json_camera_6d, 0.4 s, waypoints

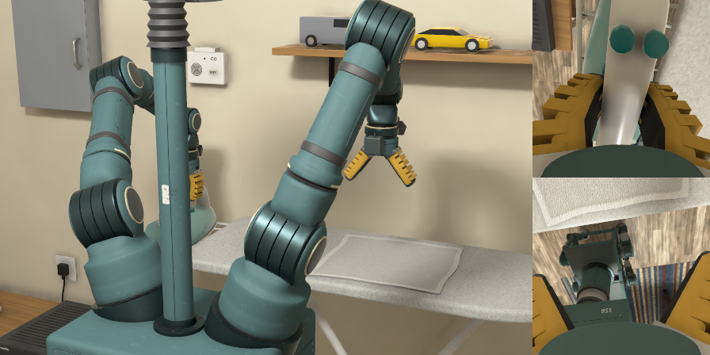R 238 10 1602, 1 97 25, 90 10 -42, 87. L -209 44 2010, 0 97 25, 90 10 -42, 25. Camera 1521, -1 -97 -25
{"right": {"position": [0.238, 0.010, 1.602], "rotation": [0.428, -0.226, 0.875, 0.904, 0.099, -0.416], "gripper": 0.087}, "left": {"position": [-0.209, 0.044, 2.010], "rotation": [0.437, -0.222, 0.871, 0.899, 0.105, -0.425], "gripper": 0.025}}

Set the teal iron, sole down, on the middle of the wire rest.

{"right": {"position": [0.238, 0.010, 1.601], "rotation": [0.428, -0.227, 0.875, 0.904, 0.100, -0.416], "gripper": 0.047}, "left": {"position": [-0.210, 0.046, 2.010], "rotation": [0.438, -0.222, 0.871, 0.899, 0.104, -0.425], "gripper": 0.058}}
